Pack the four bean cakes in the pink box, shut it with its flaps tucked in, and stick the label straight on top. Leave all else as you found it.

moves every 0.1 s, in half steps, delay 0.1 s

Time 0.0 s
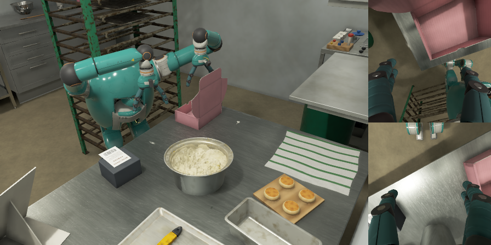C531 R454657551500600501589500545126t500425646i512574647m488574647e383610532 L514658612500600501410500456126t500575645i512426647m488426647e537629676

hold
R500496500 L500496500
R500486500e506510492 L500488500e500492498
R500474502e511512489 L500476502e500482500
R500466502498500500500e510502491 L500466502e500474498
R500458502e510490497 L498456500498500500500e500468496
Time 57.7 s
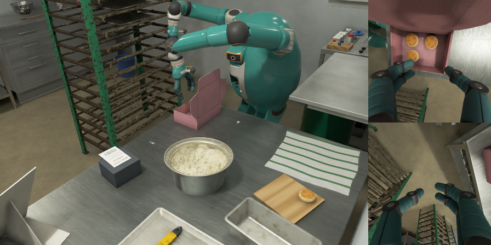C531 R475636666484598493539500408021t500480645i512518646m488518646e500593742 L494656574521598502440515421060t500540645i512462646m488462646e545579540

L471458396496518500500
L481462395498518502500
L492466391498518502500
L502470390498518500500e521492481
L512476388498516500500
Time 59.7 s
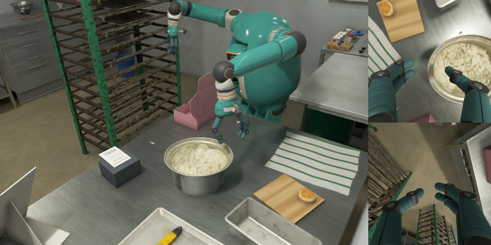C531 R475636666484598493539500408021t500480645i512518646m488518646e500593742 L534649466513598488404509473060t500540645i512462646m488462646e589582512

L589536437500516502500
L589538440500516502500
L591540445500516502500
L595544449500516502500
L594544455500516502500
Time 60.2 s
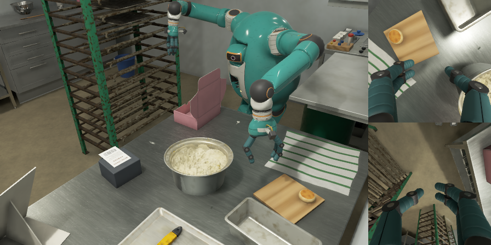C531 R475636666484598493539500408021t500480645i512518646m488518646e500593742 L559660450508599487401507488060t500540645i512462646m488462646e605586510

L596546459500516502500
L596550463500516502500
L594550467500514500500
L588546472500514500500
L565536481500512502500
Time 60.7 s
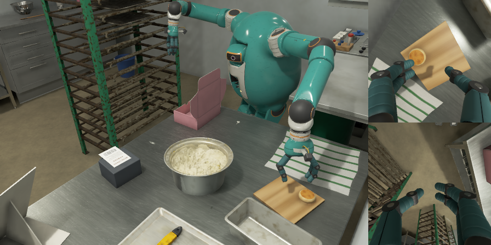C531 R475636666484598493539500408021t500480645i512518646m488518646e500593742 L586673439505599486400505503060t500540645i512462646m488462646e615589509

L547526488500508502500
L524514495
hold
hold
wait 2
L500514500t500499500i500501500m500501500
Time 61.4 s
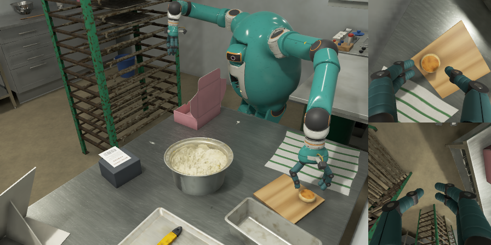C531 R475636666484598493539500408021t500480645i512518646m488518646e500593742 L594678437503599486400504508060t500540645i512462646m488462646e617591509

L500530500
L500538500
L498538500e478514495
L500534500
L498526500
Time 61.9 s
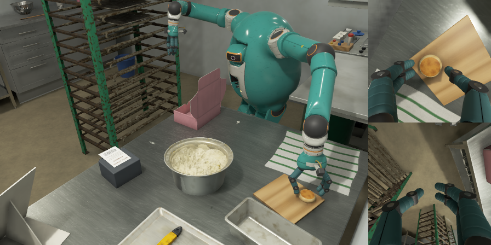C531 R475636666484598493539500408021t500480645i512518646m488518646e500593742 L594685437503599486400504507059t500539645i512462647m488462646e614594508

L502516500
L500506500
hold
Lt500496500i500504500m500504500
Lt500495500i500505500m500505500
Li500505500
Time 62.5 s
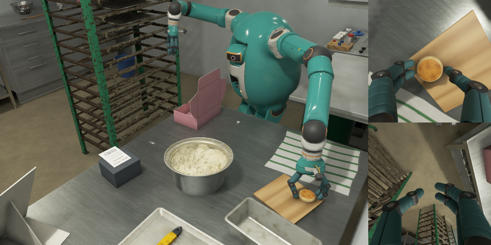C531 R475636666484598493539500408021t500480645i512518646m488518646e500593742 L594689437503599486400504508058t500538645i512463647m488463646e612596508

Lt500495500i500505500m500505500
Lt500495500i500505500m500505500
Lt500501500i500505500m500500501
Lt500499500i500501500
Lt500496499i500502499m500503499
L500498500t500493499i500503499m500505499
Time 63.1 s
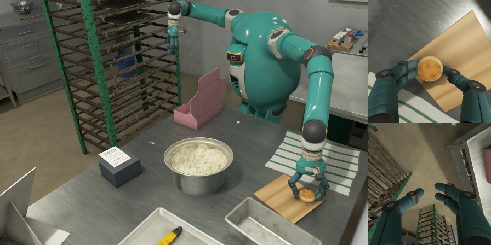C531 R475636666484598493539500408021t500480645i512518646m488518646e500593742 L594689437503599486400504508049t500535645i512469647m488467647e612596508

L500480500
L498460500t500494499
L484448505i500504499
L467444514500498500500m500505499
L443444525500494500500
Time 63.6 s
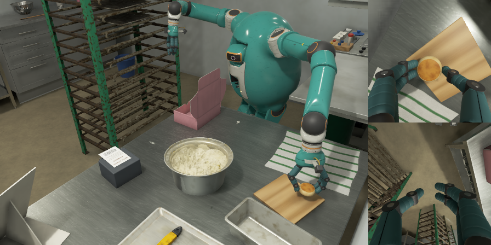C531 R475636666484598493539500408021t500480645i512518646m488518646e500593742 L591680438503599486400504507046t500533645i512470646m488468647e615592509

L422444532500492500500
L412444538500492500500
L410444541500492500500
L410448543502492500500
L410450545502492500500
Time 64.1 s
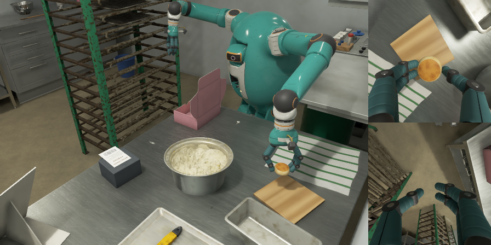C531 R475636666484598493539500408021t500480645i512518646m488518646e500593742 L569664448504599486400504500045t500532645i512470646m488469646e615586510

L411450548500492498500
L411452552500492500500
L413454554500492500500
L413456556500490500500e450482505
L413460560500490500500
